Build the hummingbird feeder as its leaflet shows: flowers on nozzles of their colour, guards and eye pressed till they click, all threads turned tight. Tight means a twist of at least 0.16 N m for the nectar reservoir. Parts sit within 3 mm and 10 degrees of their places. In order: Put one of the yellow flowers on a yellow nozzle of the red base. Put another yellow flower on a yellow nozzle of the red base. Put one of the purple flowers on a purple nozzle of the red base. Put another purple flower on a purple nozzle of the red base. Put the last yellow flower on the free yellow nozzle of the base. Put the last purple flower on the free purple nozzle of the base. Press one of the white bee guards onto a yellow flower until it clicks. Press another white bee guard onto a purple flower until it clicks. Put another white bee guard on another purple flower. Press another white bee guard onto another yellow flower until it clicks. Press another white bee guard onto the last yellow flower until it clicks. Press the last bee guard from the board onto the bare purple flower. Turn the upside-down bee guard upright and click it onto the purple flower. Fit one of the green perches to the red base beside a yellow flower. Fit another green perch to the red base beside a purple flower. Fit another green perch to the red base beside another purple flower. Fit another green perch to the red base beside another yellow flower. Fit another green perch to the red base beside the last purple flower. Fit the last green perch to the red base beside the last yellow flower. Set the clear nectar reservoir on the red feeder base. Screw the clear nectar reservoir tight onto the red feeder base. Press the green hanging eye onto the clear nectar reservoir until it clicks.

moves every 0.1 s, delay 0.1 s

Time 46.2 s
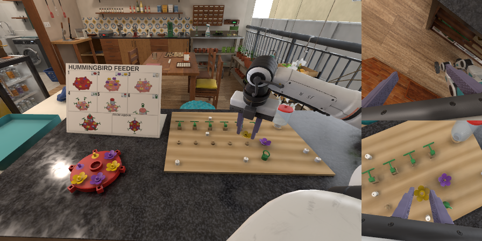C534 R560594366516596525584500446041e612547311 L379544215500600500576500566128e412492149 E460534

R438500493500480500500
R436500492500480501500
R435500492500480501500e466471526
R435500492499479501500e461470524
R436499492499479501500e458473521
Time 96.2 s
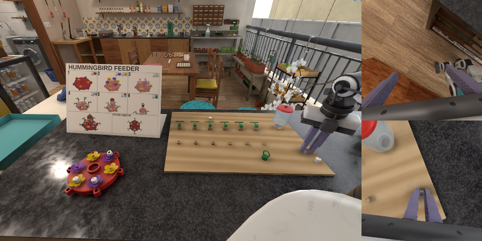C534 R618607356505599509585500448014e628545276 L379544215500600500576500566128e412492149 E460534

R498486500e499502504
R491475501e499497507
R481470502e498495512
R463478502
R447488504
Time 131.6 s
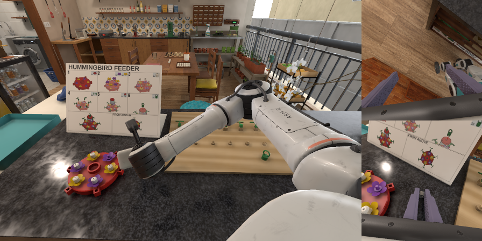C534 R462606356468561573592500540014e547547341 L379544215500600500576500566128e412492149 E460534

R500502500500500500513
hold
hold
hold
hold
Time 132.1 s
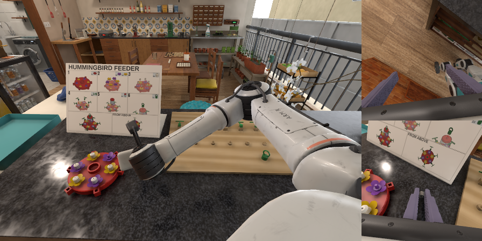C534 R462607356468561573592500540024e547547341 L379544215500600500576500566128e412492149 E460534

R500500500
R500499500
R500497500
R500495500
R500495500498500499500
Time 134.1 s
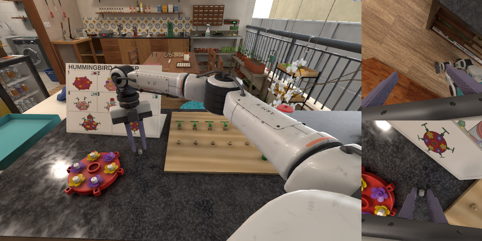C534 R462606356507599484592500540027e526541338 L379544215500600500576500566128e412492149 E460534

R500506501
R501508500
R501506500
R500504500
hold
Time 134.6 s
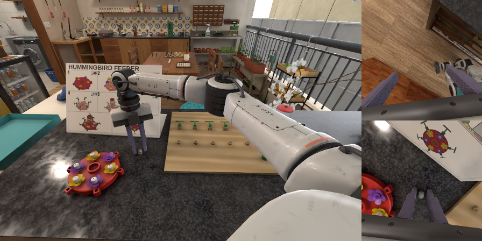C534 R462609357507599485592500540027e527542338 L379544215500600500576500566128e412492149 E460534

hold
R500500500500500500473
hold
hold
hold
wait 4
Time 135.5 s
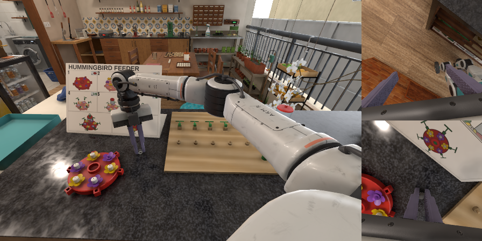C534 R462610357507599485592500540014e526542338 L379544215500600500576500566128e412492149 E460534

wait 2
R500497500
R500494500
R500494500502500501500
R500497500506500502500
R500498501514500505500
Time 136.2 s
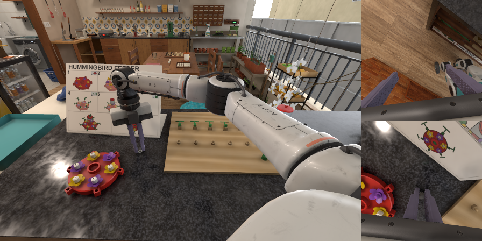C534 R462608357506599487592500540014e527541338 L379544215500600500576500566128e412492149 E460534

R501498500520500509500
R501497499525500511500
R501497499529500513500
R501497498532500513500
R500497498534500514500
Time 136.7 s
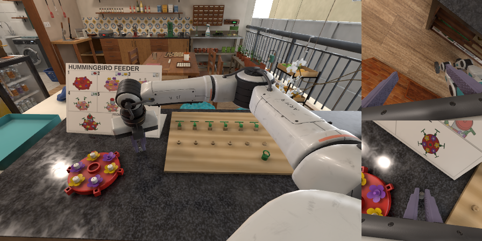C534 R462606357487594533592499540014e544539341 L379544215500600500576500566128e412492149 E460534

R499497498534499514500
R499497498531499514500
R499497498525500511500
R499497499516500507500
R499498500508500503500
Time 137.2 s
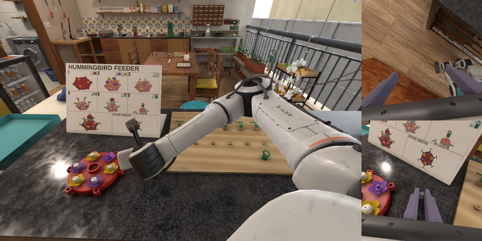C534 R462605355468558575592500540014e547544341 L379544215500600500576500566128e412492149 E460534

hold
hold
hold
R500502501
R500505501
R500506500
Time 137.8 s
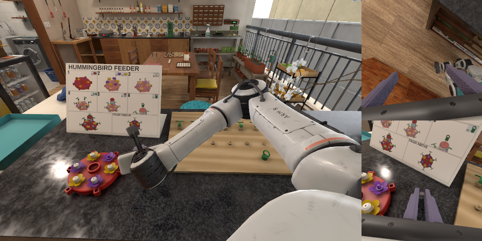C534 R462605356467554577592499540014e546546341 L379544215500600500576500566128e412492149 E460534

R500505500
R500503500
R500502500500500501518
hold
hold
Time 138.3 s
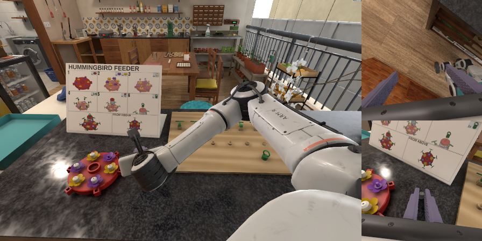C534 R462607356466554577592500540014e545547341 L379544215500600500576500566128e412492149 E460534

hold
hold
hold
R500499500
R500496500
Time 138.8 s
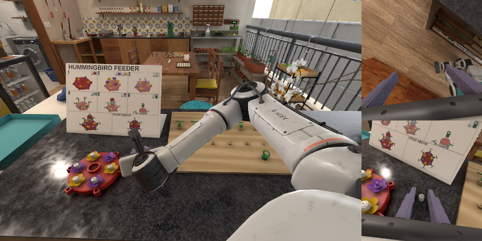C534 R462607356466554577592500540032e545547341 L379544215500600500576500566128e412492149 E460534

R500492500499500499500
R500489499497500498500
R500487499493500497500
R501487500483500493500
R501489500474500489500
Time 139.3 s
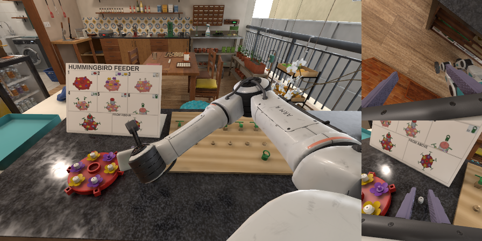C534 R462603355468559574592500540032e547544341 L379544215500600500576500566128e412492149 E460534

R501495499469500487500
R500501497467500486500
R500503496467500487500
R500503496470500488500
R501502497479500491500
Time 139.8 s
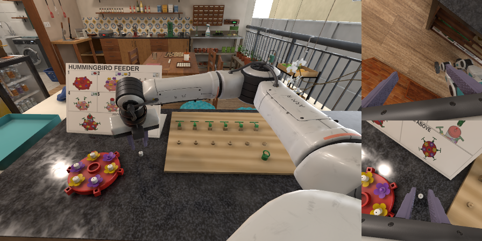C534 R463601355487594530592500540032e546536341 L379544215500600500576500566128e412492149 E460534

R501502498489500495500
R501501499496500498500
R500500500499500500500
R500500500
hold
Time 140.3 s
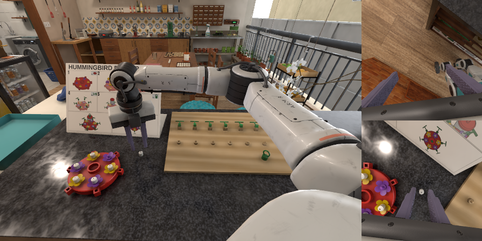C534 R463601354496600509592500540032e540536341 L379544215500600500576500566128e412492149 E460534

R500501500
R501506500
R501512499
R501515499
R501516499
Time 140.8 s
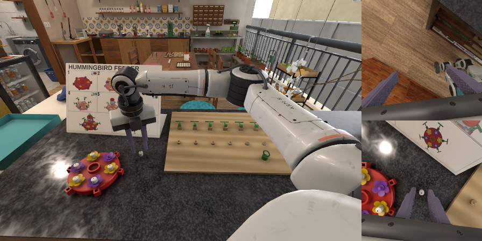C534 R463605354496599509592500540032e541537341 L379544215500600500576500566128e412492149 E460534

R500512500
R500507500
hold
R500501500
R500500500500500500468
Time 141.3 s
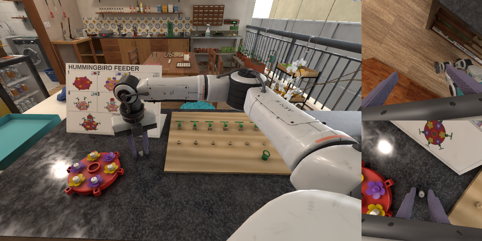C534 R463609354496599509592500540032e541540341 L379544215500600500576500566128e412492149 E460534

hold
hold
hold
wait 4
R500495500
R499489500
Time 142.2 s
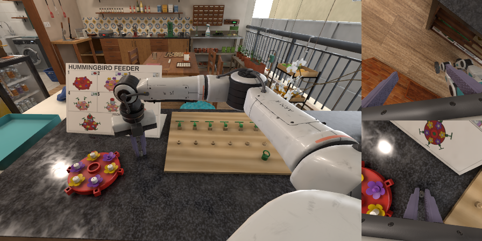C534 R463609354496599509592500540014e541540341 L379544215500600500576500566128e412492149 E460534

R495478498
R488469495500499500500
R474470490500497500500
R461477485500496499500
R456488482500496499500
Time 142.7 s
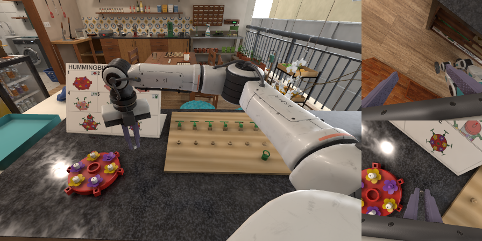C534 R457597351495599509591500542014e535535340 L379544215500600500576500566128e412492149 E460534

R458497483500496500500
R469502488
R482505493501499501500
R493507497
R499508499500499501500
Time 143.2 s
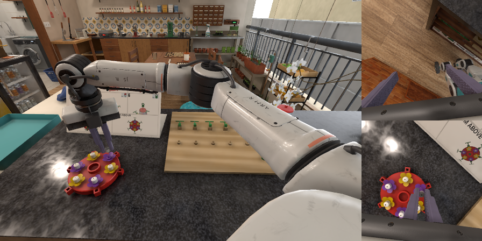C534 R439595344496600509588499547014e516533333 L379544215500600500576500566128e412492149 E460534

R500506501
hold
R500500500
hold
hold
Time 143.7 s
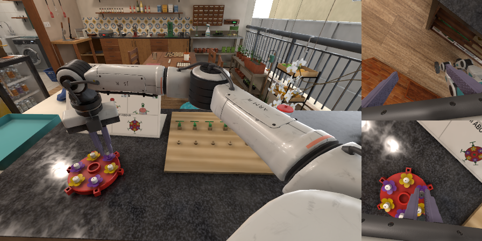C534 R438597343495600509588500547014e516535333 L379544215500600500576500566128e412492149 E460534

R500503500
R500506500
R500506500
R500505500
R500505500
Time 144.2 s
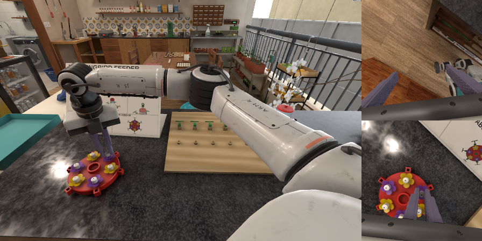C534 R438599343495599509588500547014e517535333 L379544215500600500576500566128e412492149 E460534

R500506500
R500508500
R500508500
R500509500
R500511500
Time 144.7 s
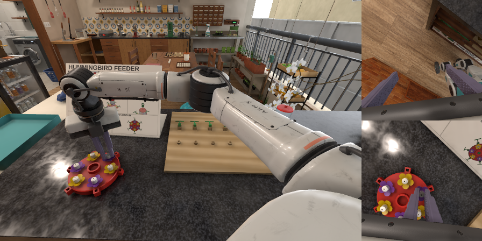C534 R438602344495599509588500547014e516537334 L379544215500600500576500566128e412492149 E460534

R500512501
R500511500
hold
hold
R500505500
R500500500499500499510
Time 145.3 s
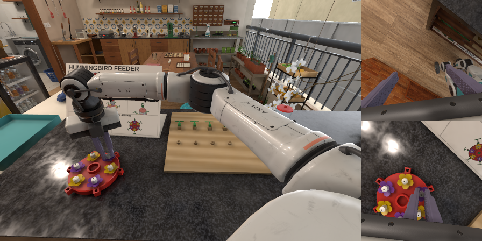C534 R438602344495599509588500547014e516537334 L379544215500600500576500566128e411492150 E460534

R500499500500500500506
hold
R500499499500500500500
hold
R500500500
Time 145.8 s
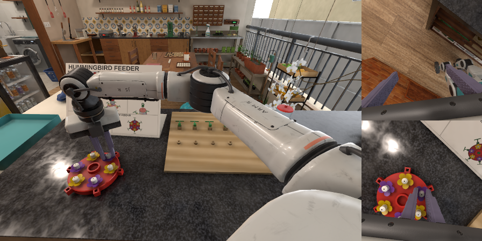C534 R438601343495599509588500547020e517537333 L379544215500600500576500566128e412492149 E460534

R500499500
R500494500
R501488500
R505482501500501500500
R512480503501503501508
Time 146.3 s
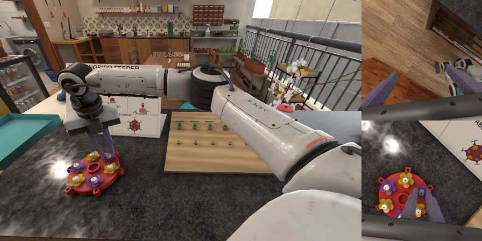C534 R439598343495599509588500547020e517535333 L379544215500600500576500566128e412492149 E460534

R528487508503505501500
R544496513504507502500
R553500517505509502500
R555500520505511502500
R554500525506511501500
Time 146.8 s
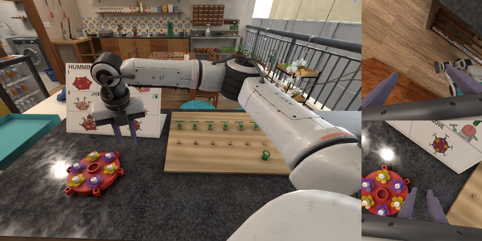C534 R459593350493598517593500536028e535533339 L379544215500600500576500566128e412492149 E460534

R552500530506511501500
R547500536506511501500
R543500541506511501500
R539500546506511500500e528501496
R536500549506510500500e521499496
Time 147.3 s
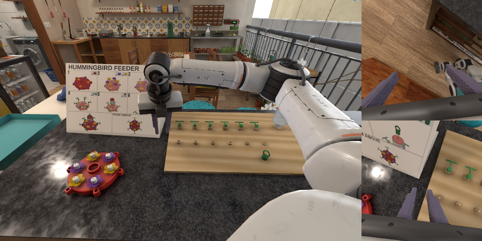C534 R485593369495595530599501515028e561534341 L379544215500600500576500566128e412492149 E460534

R532499549506510500500
R527499544505509500500
R518500530504506499500
R508502516503503499500
R502504506
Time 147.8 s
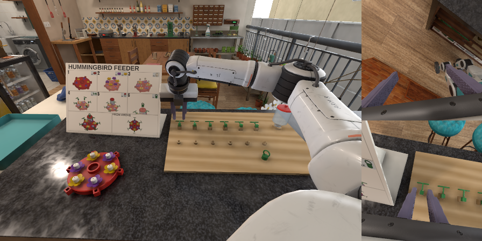C534 R499593391500592538600500500028e569535339 L379543215500600500576500566128e412492149 E460534

R500505502
hold
R500501500
hold
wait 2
R500506500
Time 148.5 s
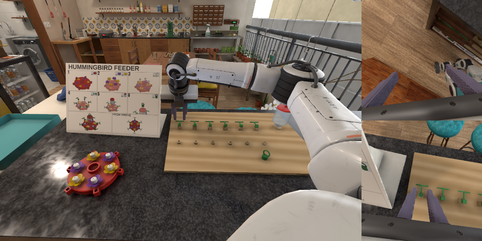C534 R499594392500592539600500500028e569535339 L379544215500600500576500566128e412492149 E460534

R500511500
R500514500
R500514500
R500511500
R500507500
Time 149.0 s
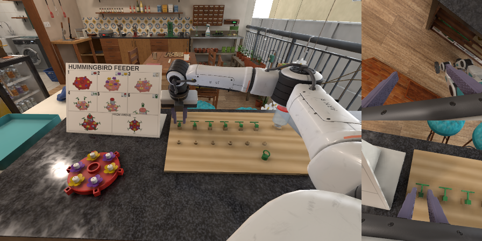C534 R499600392501592539600500500028e569537339 L379544215500600500576500566128e412492149 E460534

hold
hold
R500500500500500501472
hold
R500500500500500500500
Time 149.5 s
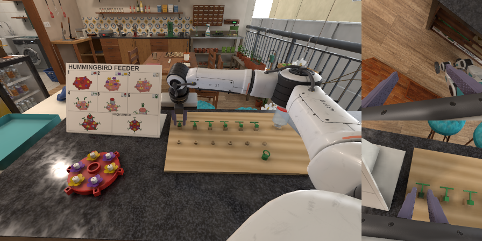C534 R499602392500592539600500500028e570538339 L379544215500600500576500566128e412492149 E460534

hold
R500500500
hold
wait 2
R500494500
R500486499
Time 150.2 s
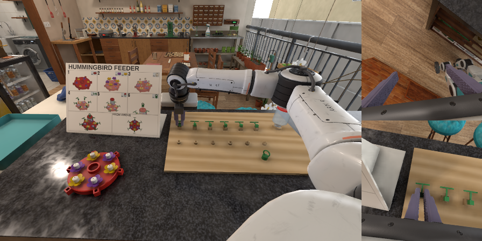C534 R499601392500592539600500500011e569538339 L379544215500600500576500566128e412492149 E460534

R498476496
R495471490500499500500
R488478474500496500500
R480490458501494499500
R473497448501493499500e490494502
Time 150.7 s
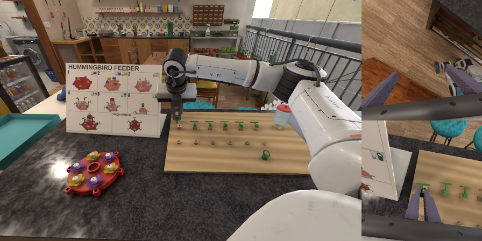C534 R495590384498592540600500504011e569535339 L379544215500600500576500566128e412492149 E460534

R468499445500491500500e483493503
R464500448500491500500e476494504
R461501454500491500500
R457501462500491500500
R453501469500491500500
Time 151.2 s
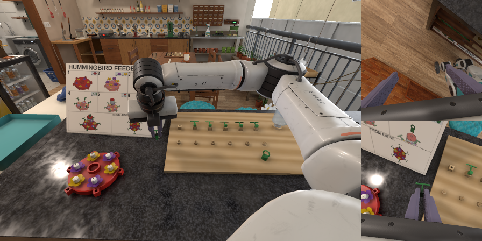C534 R477590357492591541598499520011e558532341 L379544215500600500576500566128e412492149 E460534

R448500478500491501500
R444500486501491501500
R439500494501490501500
R437500501501490501500
R436500507501491502500
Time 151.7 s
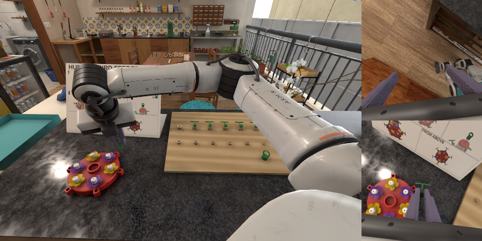C534 R446590348486591539593499536011e532531339 L379544215500600500576500566128e412492149 E460534

R438500510501492502500
R452505509502494502500
R470512507502496501500
R486515505501497501500
R496513503
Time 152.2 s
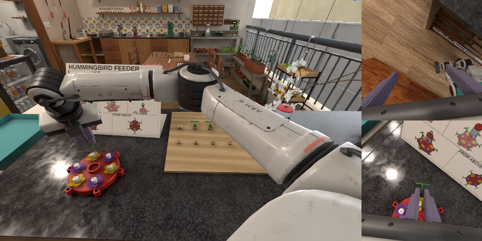C534 R421593351481590538588499547011e510534329 L379544215500600500576500566128e412492149 E460534

R500508502
hold
hold
R501505501
R501509501499501499500
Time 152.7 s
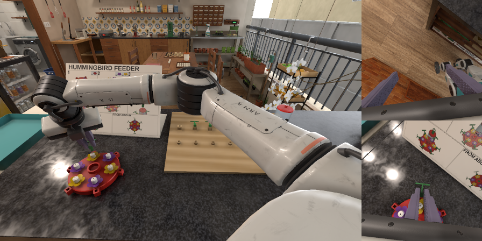C534 R421596351479590538588500547011e510535329 L379544215500600500576500566128e412492149 E460534

R501509501
R500507500
R500507500
R500508500
R500507500
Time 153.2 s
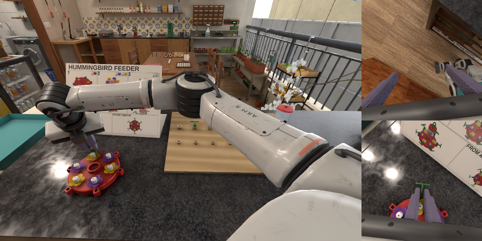C534 R421601351481591538588500547011e509538329 L379544215500600500576500566128e412492149 E460534

R500506500
R500504500
hold
hold
R500503500500500500510
R500503500500500500506
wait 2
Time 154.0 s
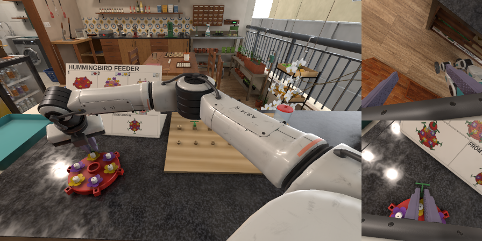C534 R421602351480590538588500547011e509539329 L379544215500600500576500566128e412492149 E460534

hold
hold
R501496500
R500491500
R501483500
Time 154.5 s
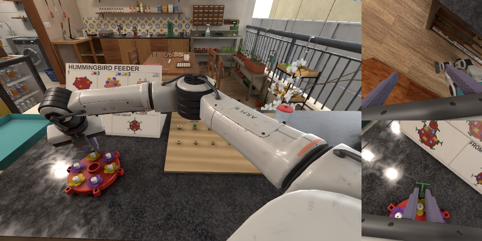C534 R421603351480590538588500547017e509539329 L379544215500600500576500566128e412492149 E460534

R504475500499500500500
R515476501499502500511
R531487502498504499500
R546497505497506498500
R556500507497508498500
